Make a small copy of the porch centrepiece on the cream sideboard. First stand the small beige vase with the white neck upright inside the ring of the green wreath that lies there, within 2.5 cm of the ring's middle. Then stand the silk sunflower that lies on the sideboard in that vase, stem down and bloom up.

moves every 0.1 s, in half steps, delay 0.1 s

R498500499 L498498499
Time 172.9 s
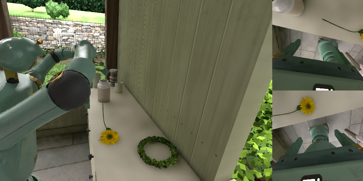C521 R449578406501600500535499406110e464536336 L425591502500600500534500406110e357551521

L500500510503498495500
L504500529508494488500e486528510
L505502552513490477500e475548515
L508502573519484469500e460560516
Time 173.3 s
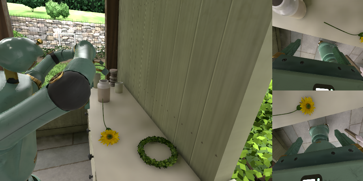C521 R449578406501600500535499406110e464536336 L426592510511599507539502408110e354557523

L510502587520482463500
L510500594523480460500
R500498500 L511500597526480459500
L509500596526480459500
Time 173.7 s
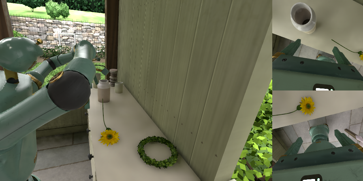C521 R449578406501600500535499406110e464536336 L429592527533592523551503414110e344569525

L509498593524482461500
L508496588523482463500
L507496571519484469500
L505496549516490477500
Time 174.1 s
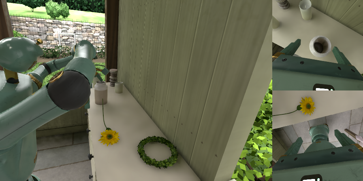C521 R449577406501600500535499406110e464536336 L431592545550576541563501422110e335577523

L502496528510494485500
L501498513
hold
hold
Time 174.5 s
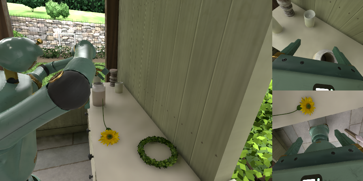C521 R449577406501600500535499406110e464536336 L431592549554571546565500424110e333579523

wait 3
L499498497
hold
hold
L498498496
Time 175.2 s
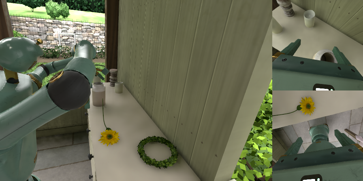C521 R449577406501600500535499406110e464536336 L431592549554571546565500424110e333579523

L495498479505502493500
L491498460511506488500
L486498435514508483500
L487498420518510478500e458544481
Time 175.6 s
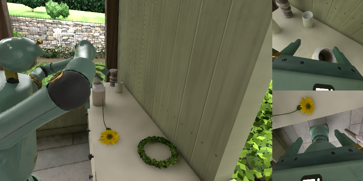C521 R449577406501600500535499406110e464536336 L429591539562561549562500421110e329582521

L494504428518510478500e468542483
L502512448512508482500
L518528481507506490500
L529532508
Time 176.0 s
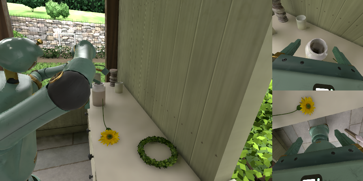C521 R449578406501600500535499406110e464536336 L430594531570550550558500419110e324589519

L529534518
L524526519
L512514511
L503504502
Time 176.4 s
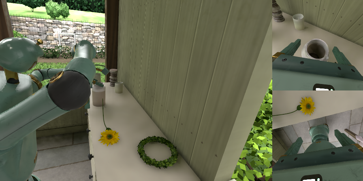C521 R449578406501600500535499406110e464536336 L435600534571550550558500418110e326586520

L498500499
L500498500500500500460
L500498500500500500460
L498500499500500500460
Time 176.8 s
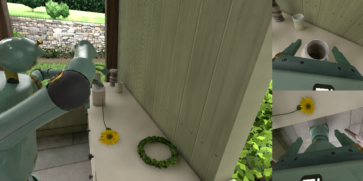C521 R449578406501600500535499406110e464536336 L435600534571550550557500418075e326586520

L498500499500500500460
L497498501500500500490
L497486501500500500490
L497470501500500500490
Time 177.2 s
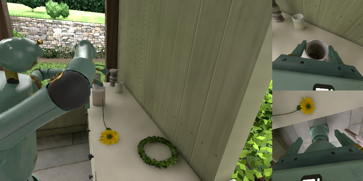C521 R449578406501600500535499406110e464536336 L435599534571551550557500418074e326586520

L500454500
L499448497
L499454497
L498464499
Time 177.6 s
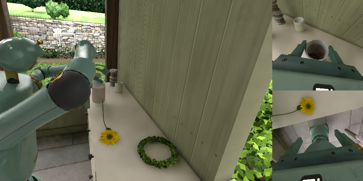C521 R449577406501600500535499406110e464536336 L435591534571551550557500418074e328584521

L498478499
hold
hold
hold
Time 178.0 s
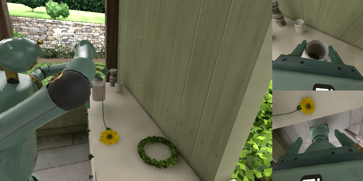C521 R449578406501600500535499406110e464536336 L435589534571550550557500418074e328583521

L498474496
L501448496
L508420488
L520408475501504498500
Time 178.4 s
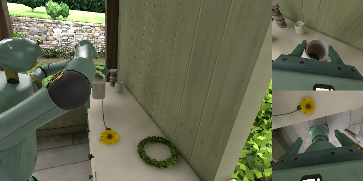C521 R449577406501600500535499406110e464536336 L436580533571551549557500418074e332580522

L543422447501510498500
L562448424501514498500
R499500497 L572474413501516498500
L574488410501518498500e568442500
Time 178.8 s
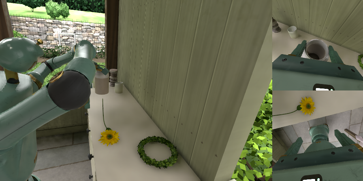C521 R449578406501600499535499406110e464536336 L448569519575550543550500413074e345568525

L575494408501518498500e571442495
L573494407501518498500e577446490
L575496408500520500500e580456487
L575496408500520500500e585456478
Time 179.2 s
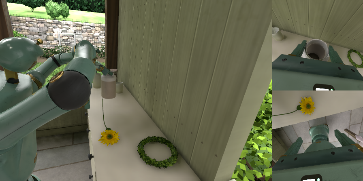C521 R449578406501600499535499406110e464536336 L466569498581550531536499407074e362556523

L573496407503518499500e587458472
L573494407503518499500e584464470
L574494410501518498500e584474466
L574494410501518498500e582478462
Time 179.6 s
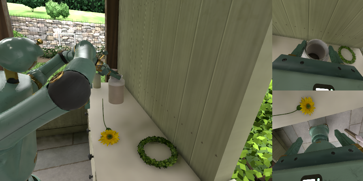C521 R449578406501600500535499406110e464536336 L480569481584550522526500403074e380549516

L572494409501518498500e581482456
L572494409501520498500e580486451
L574494410501520498500e576492450
L571494411501518498500e573496446
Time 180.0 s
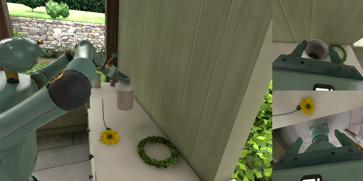C521 R449578406501600499535499406110e464535336 L498569459586550509510500401074e397546506

L572494409501518498500e572500441
L574494410501518498500e570506437
L573494412501518498500e566506432
L573492412501518498500
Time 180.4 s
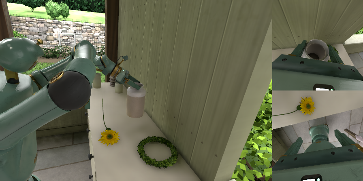C521 R450578406501600499535499406110e464536336 L512569442586550499499500400074e412547492

L571490411501518498500
L571494411500518500500
L572496413499518497500
L571500415499518497500
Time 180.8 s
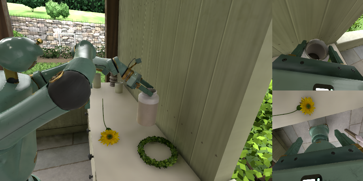C521 R450578406501600499535499406110e464535336 L528569422585551488486500401074e425551474

L567518420501516498500
L559540429501514498500
L540568452
L520584478499504497500e512542482
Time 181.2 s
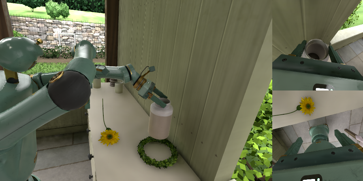C521 R450578406501600500535499406110e464535336 L541580406584551479476500403074e432561455

L505576496
L499560504
L497546505
L496536502
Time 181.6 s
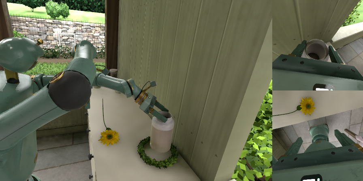C521 R449578406501600500535499406110e464536336 L541593406584550479475500403074e434568457

L496518502
hold
L497494501
hold
hold
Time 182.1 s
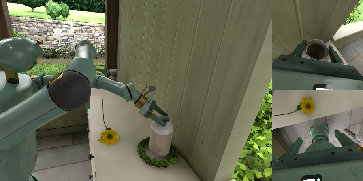C521 R449578406501600500535499406110e464536336 L541596406584550479475500403074e434569457

L496498499
L491502499
L489504498
L491502496
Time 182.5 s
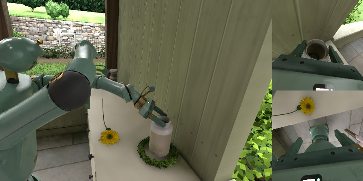C521 R450578406501600500535499406110e464536336 L540597406584550479475500403074e434569458

L492502497
L492504497
L494506498
L496506499
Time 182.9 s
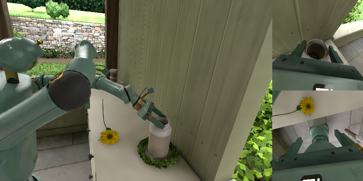C521 R450578406501600500535499406110e464536336 L540599406584550479475500403074e434570459

L497506498
L497506498
L497506498
L497496501
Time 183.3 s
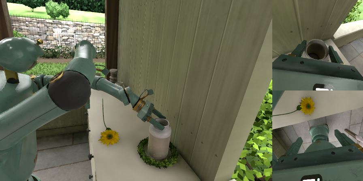C521 R449578406501600500535499406110e464536336 L539600405584550479475500403074e434571459

hold
hold
hold
hold
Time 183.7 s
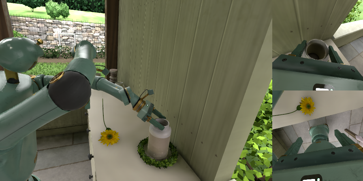C521 R449578406501600500535499406110e464536336 L540600406584550479475500403074e434571459

hold
L498496499501500498530
hold
hold
hold
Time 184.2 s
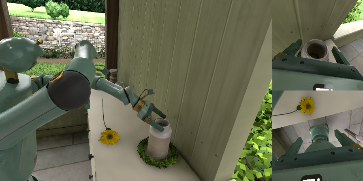C521 R449578406501600500535499406110e464536336 L539599405584550479475501403104e434571459

L497498501
L486482503
L471458507
L452432513
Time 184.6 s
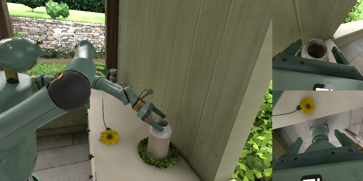C521 R449578406501600500535499406110e464536336 L537596406584550479475501403104e433568462

L436416519502502504500
L418426531509510511500e461434570
L402448544517520521500e454440578
L398478553522526527500e453456575
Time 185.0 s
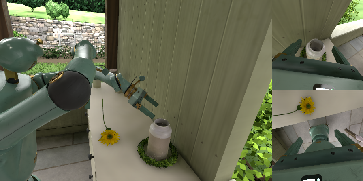C521 R449578406501600500535500406110e464536336 L520582413579557477469505405104e426556477

L403500557527528531500
L405516556528530534500
L405524556528530534460
L404534558528530534460
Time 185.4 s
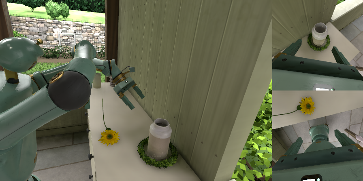C521 R449578406501600500535500406110e464536336 L503583423562574475450513414104e417551490

L403544560529530535460
L405558561529532535486
L405568561528532534500
L405578561528530534500
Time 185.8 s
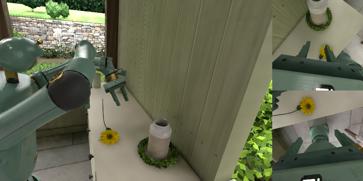C521 R449578406501600500535500406110e464536336 L481595438536592482427515433050e410553499

L406584562529528532500
L412584558527528531500
L418576555526526530500e480510522
L434558542520520524500
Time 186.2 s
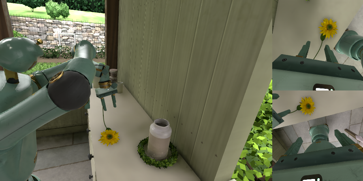C521 R449578406501600500535499406110e464536336 L463612450514599496413510452050e405556505

L454540529513514516500
L475522515508506510500
L491508506504502505500
hold
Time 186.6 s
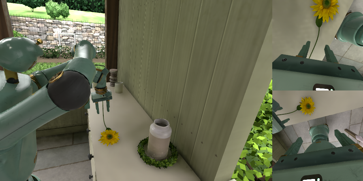C521 R449578406501600500535499406110e464536336 L457618454507600501410507458050e404557506

hold
L501518498
L503538495502502501500
L506554495
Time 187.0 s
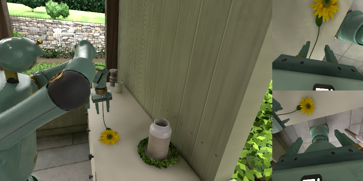C521 R449578406501600500535499406110e464536336 L457622454506600502409506458050e405559506

L505560496
L504562498500500500500
L503560499
L503550499
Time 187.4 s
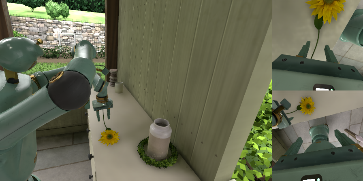C521 R449578406501600500535499406110e464536336 L459635453505600502409505459050e408567506

L502536501
L500518500
L497506501
hold
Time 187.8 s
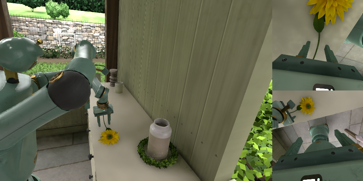C521 R449578406501600500535499406110e464536336 L459640453505600502409506459050e409571506

L498498499500500500460
L500498500500500500460
L500498500500500500460
L500498500500500500486
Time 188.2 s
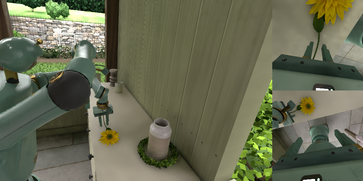C521 R449578406501600500535499406110e464536336 L459640454505600502409506459004e409571506

L498496499
L498486499
L498472499
L498460499
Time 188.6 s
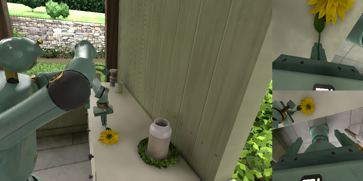C521 R449578406501600500535499406110e464536336 L459638453505600502409506459003e409569506

L500454500
L500460500
L498470499
L498484499
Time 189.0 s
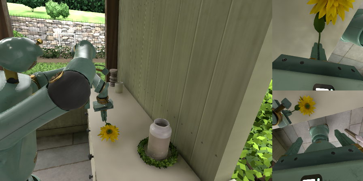C521 R449578406501600500535499406110e464536336 L459629453505600502409506459003e408564506

hold
hold
hold
L512484494492498494500
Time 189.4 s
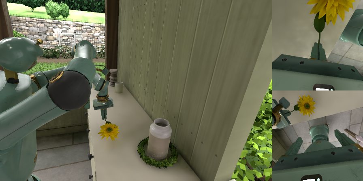C521 R449578406501600500535499406110e464536336 L459629454505600502409505459003e407564506

L523468487484494489500
L537454482474490485500
L544444479468486480500
L551434475463486477500
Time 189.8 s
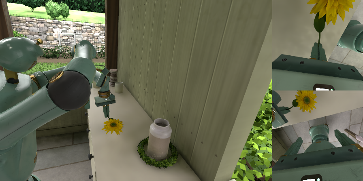C521 R449578406501600500535499406110e464536336 L466620450515598486413507452003e405564508

L554430474462484474500
L557428474461484476500
L557426474459484474500
L557424474459484474500
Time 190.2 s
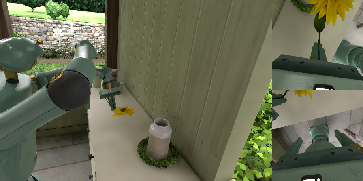C521 R449578406501600500535499406110e464536336 L479603444537584460421506439003e403567510

L557422476460484473500
L557422476460484473500
L556422475459484474500e502514501
L556422475459484474500e507512497
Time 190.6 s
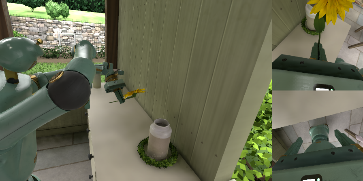C521 R449578406501600500535499406110e464536336 L490589439554565446429501430003e403570510

L556420478459484474500e512516494
L555420477458484473500e513518492
L555418480459484472500
L554420479460484473500
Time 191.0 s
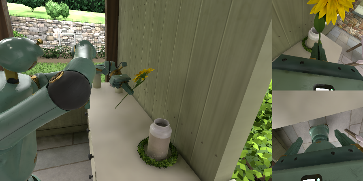C521 R449578406501600500535499406110e464536336 L502572435570536438436491423003e406573508

L555420480459484474500
L554418481459484474500
L553420483459484474500
L551420482460484473500
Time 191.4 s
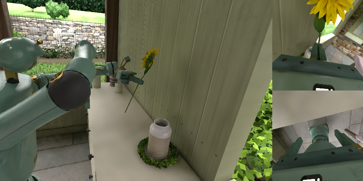C521 R449578406501600500535499406110e464536336 L515553431581501442444477421003e412575503

L550420481460484473500
L551420482460484473500
L555426484459482474500
L558446486461482476500
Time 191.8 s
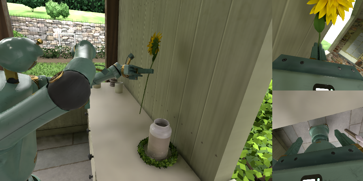C521 R449578406501600500535499406110e464536336 L525538428584475453446466423003e424587487

L558468486464484478500
L551490486472488484500
L539504486481492489500
L520506489
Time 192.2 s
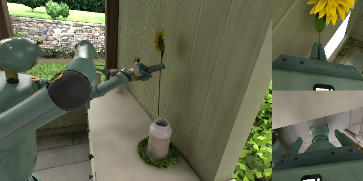C521 R449578406501600500535499406110e464536336 L536535426584456467448457426003e431596466

L505502493497498498500
L498498499
hold
L499502497
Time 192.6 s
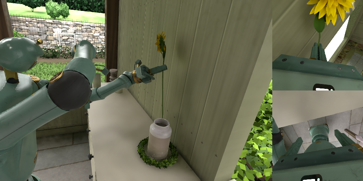C521 R449578406501600500535499406110e464536336 L537535425583455468448456426003e431596464

L499518494
L500538490
L503560485
L504574481502500501500
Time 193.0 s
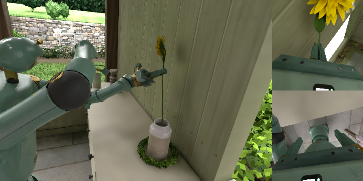C521 R449578406501600500535499406110e464536336 L537545423584455468449456426003e430602462

L505584479
L505586479
L505588479
L503586478
